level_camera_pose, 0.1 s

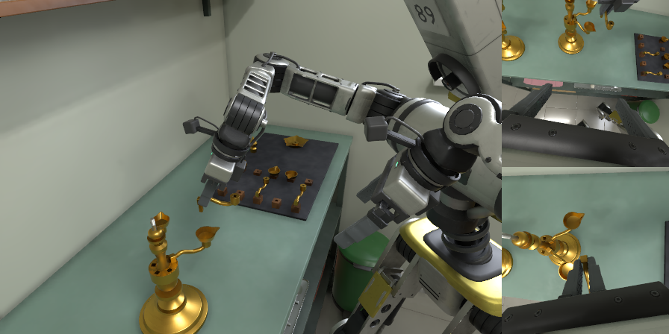R -110 422 581, -43 90 4, 12 1 99, 11. L 149 338 410, -50 82 28, 50 1 87, 110. Base. Camera 665, -2 52 86, 100 3 0
R473605395457590504512501599011 L537585352450582528550501587110 B500500500

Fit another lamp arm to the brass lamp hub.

R471605381460591513534501594000 L537585352450582528550500587110
